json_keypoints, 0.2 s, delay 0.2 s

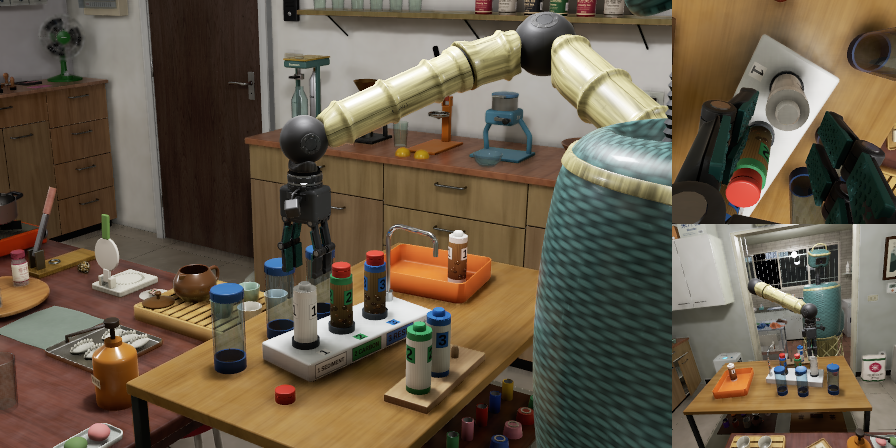R 715 67 1094, 0 0 -100, 95 30 0, 53. Base. Camera -454 936 1616, 74 -60 -29, -63 -78 -1
{"arm": {"points": [714.8, 66.8, 1213.7, 679.8, 55.9, 1093.8, 749.3, 78.1, 1093.7]}, "base": [0.0, 0.0, 0.000]}

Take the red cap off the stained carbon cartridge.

{"arm": {"points": [724.4, -9.8, 1224.5, 689.1, -20.9, 1104.6, 758.7, 1.4, 1104.3]}, "base": [-0.1, 0.0, 0.000]}
